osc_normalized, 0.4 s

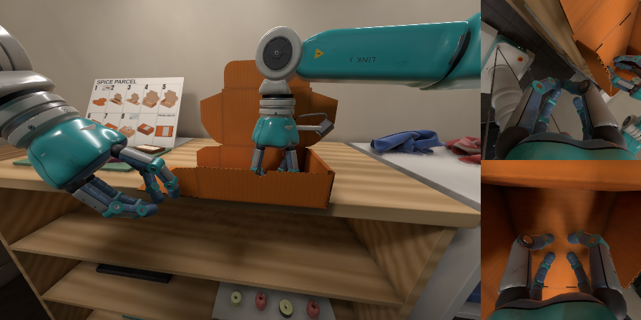R 468 -30 15, 0 0 -100, -69 72 0, 32, tips 0 -23 123, 23 0 123, 0 22 123, -22 0 123. L 350 147 32, 22 -56 -80, 97 6 23, 4, tips 0 9 123, 9 0 123, 0 -9 123, -39 0 123. Base. Camera 170 8 162, 94 8 -33, 9 -100 0

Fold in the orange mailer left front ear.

[0.000, 0.000, 0.000, 0.000, 0.000, 0.000, 0.40, 0.000, 0.000, 0.000, 0.000, 0.000, 0.000, 0.000, 0.000, 0.000, -0.006, 0.000, -0.004, 0.145, 0.019, 0.003, 0.001, -0.002, -0.069, 0.94, 0.000, 0.000, 0.000, 0.000, 0.000, 0.000, 0.000, 0.000, 0.000, 0.040, 0.000, 0.001, 0.000, 0.000, 0.000]
